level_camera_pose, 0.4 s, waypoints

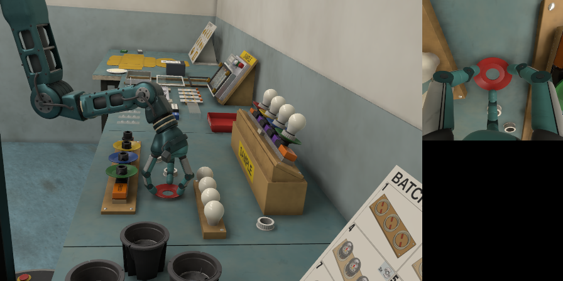R -76 496 988, 0 100 0, -86 0 50, 60, tips 0 -36 152, 34 20 152, -34 20 152. Base. Camera 1318, 2 34 94, 100 -7 0
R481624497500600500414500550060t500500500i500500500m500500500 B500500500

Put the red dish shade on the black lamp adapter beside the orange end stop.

R481621498500600500414500552045t500512497i482489494m518489494
